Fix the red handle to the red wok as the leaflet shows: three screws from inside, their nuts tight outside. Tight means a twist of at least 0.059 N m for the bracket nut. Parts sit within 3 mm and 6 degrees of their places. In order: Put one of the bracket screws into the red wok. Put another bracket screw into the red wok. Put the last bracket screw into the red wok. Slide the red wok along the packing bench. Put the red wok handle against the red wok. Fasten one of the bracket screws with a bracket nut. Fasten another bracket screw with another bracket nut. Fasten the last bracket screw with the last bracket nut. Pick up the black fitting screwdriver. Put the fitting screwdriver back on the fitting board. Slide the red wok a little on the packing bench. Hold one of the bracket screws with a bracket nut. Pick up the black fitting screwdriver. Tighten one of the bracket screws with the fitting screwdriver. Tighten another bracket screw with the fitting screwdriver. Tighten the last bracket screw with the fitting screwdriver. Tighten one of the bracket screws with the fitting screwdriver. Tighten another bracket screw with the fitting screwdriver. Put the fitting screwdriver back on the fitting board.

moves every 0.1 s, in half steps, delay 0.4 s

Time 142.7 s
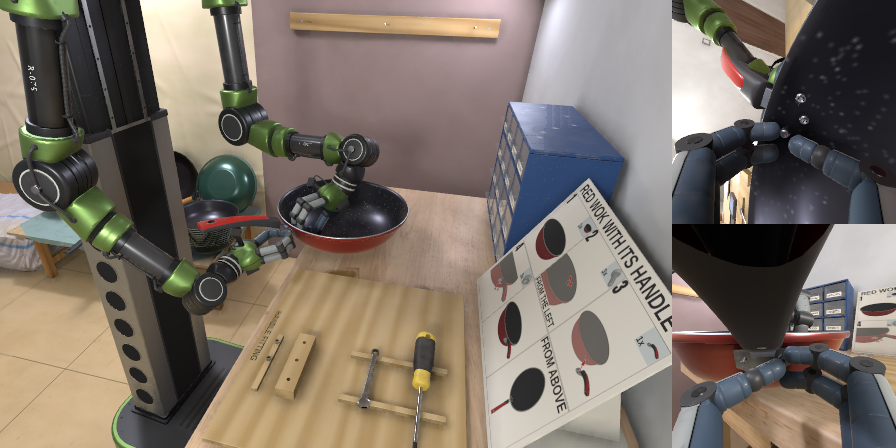C529 R476622461588471537536492407000t500493629i512508631m488502628e374574430 L479620462429543445520588543008t500513629i512488630m488489631e441577529

Lt500497499i500502499m500503499
L497500499t500496500i500505500m500505500
Lm500505500
Lt500496501i500504501m500504501
Lt500496501i500499500m500504500
Lt500499500i500501499m500501500
Lt500498497i500504497m500502498
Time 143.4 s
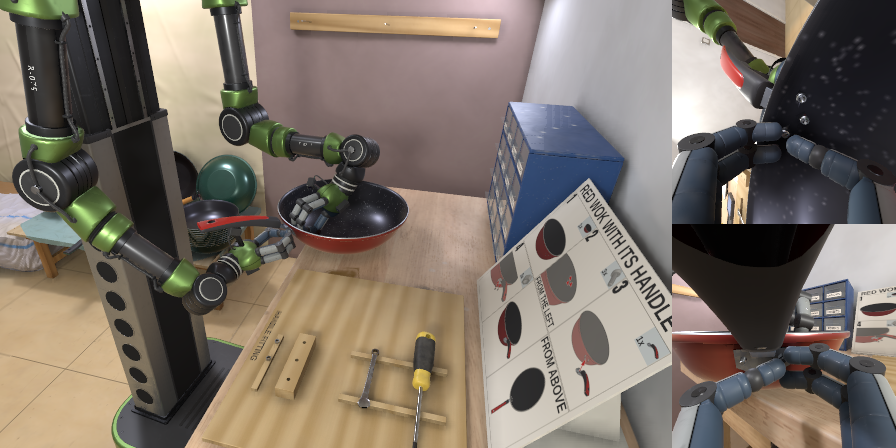C529 R476622461588471537536492407000t500493629i512508631m488502628e374574430 L479620461428543445520588543002t500510629i512491630m488492630e441577528

Lt500497497i500506497m500502498
Lt500499498i500504498m500501499
Lt500498499i500505498
Lm500501500
hold
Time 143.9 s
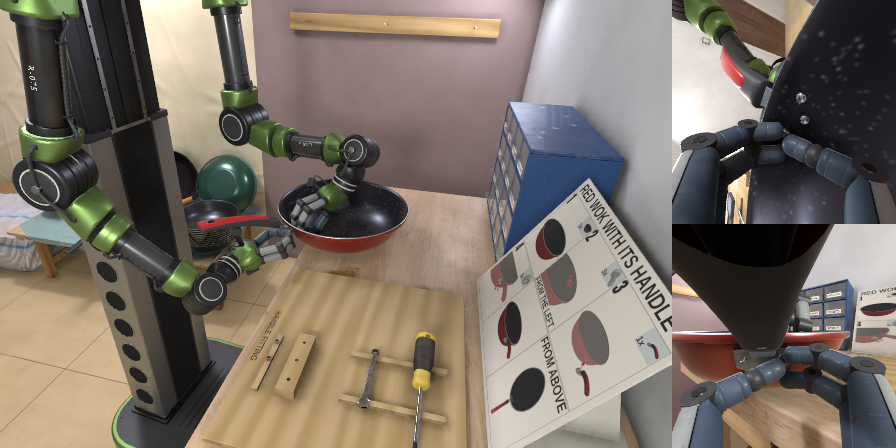C529 R476622461588471537536492407000t500493629i512508631m488502628e374574430 L479620461428543445520588543000t500507628i512491631m488495630e441577528

L498500501495502498500t500497499
L498500501488506494500
L498500501479510488500m500501499
L497498499466516481500t500497498i500506497m500502499
Rt500506497i500491495 L496498500454522473500t500496498i500507497
L496496500443530465500t500496497i500507496
